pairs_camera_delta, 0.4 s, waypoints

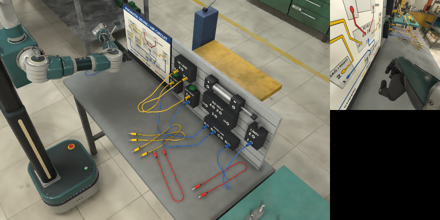R -214 -310 1843, 40 38 83, 56 62 -55, 10, tips 17 29 106, 18 65 107, 6 43 74, -10 41 66, -22 39 60. Base. Camera 1277, 0 -67 -74

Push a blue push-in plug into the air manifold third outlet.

position x=-67 y=-28 z=+119 rotation rx=+0.7 ry=+0.7 rz=-2.4 grip=-1 thumb thumb_x=+0 thumb_y=+0 thumb_z=+0 index index_x=+0 index_y=+0 index_z=+0 middle middle_x=+0 middle_y=+0 middle_z=+0 little little_x=+0 little_y=+0 little_z=+0 | base forward=+0 left=+0 turn_left=+0.0
